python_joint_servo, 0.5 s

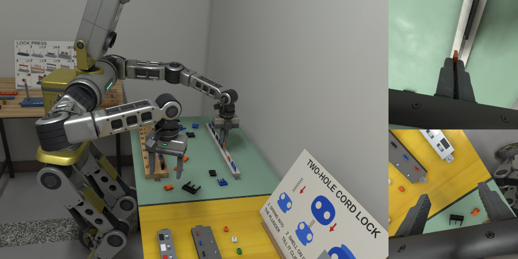R joints 139 77 -127 104 -78 99 -56, 381 -410 222, 0 -1 -100, -98 17 0, 70. L joints 90 6 -103 43 -80 81 -40, 590 85 74, -1 0 -100, 97 24 -1, 3. Torso joints 332. Base. Camera 454 -1239 790, 0 89 -45, 100 3 7
right.servo_j([2.431, 1.336, -2.212, 1.807, -1.354, 1.727, -0.971])
right.gripper.move(0.070)
left.servo_j([1.575, 0.111, -1.802, 0.746, -1.389, 1.421, -0.703])
left.gripper.move(0.003)
torso.move(0.332)
base.move(0.000, 0.000, 0.000)

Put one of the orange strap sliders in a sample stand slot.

right.servo_j([2.395, 1.342, -2.167, 1.807, -1.361, 1.740, -0.968])
left.servo_j([1.661, 0.439, -1.837, 1.488, -1.338, 1.360, -0.325])
left.gripper.move(0.000)
torso.move(0.331)
